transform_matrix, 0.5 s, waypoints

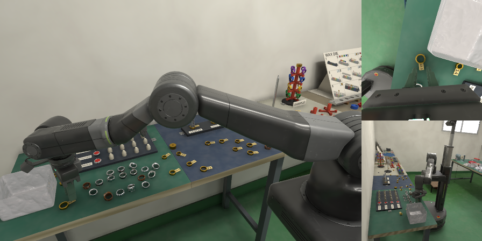R 359 719 835, -4 7 -100, 89 46 0, 24. Base. Camera -235 500 1358, 86 -23 -47, -27 -96 -3
matrix: -0.461 0.886 -0.039 0.359 0.883 0.463 0.073 0.719 0.082 -0.001 -0.997 0.835; gripper: 0.024
base: 0.000 0.000 0.000

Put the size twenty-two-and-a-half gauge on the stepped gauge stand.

matrix: -0.469 0.882 -0.040 0.358 0.879 0.471 0.074 0.718 0.085 0.000 -0.996 0.814
